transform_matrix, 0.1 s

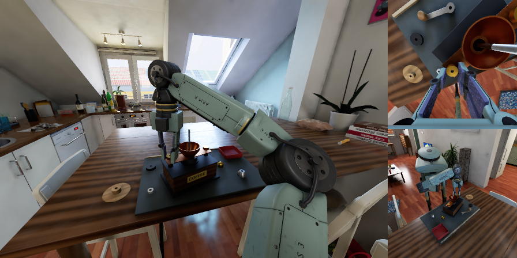R 598 186 131, 1 3 -100, 0 -100 -3, 24. Base. Head 13 19. Camera 247 21 352, 92 21 -32, 22 -97 0
matrix: 1.000 0.000 0.006 0.598 0.000 -1.000 0.025 0.186 0.006 -0.025 -1.000 0.131; gripper: 0.024
base: 0.000 0.000 0.000
head: 0.226 0.331

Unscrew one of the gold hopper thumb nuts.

matrix: 0.902 0.431 0.014 0.599 0.430 -0.902 0.025 0.184 0.023 -0.017 -1.000 0.130; gripper: 0.018
